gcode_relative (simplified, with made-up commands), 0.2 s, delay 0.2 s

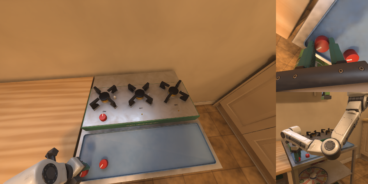R 428 436 809, 1 0 -100, 91 -42 1, 34. Base. Head 10 54. Camera 514 208 1328, 58 10 -81, 17 -98 0

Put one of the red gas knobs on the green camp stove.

G91 G1 X40.1 Y-15.1 Z17.0 A0.0 B0.2 C-19.0 S25.8
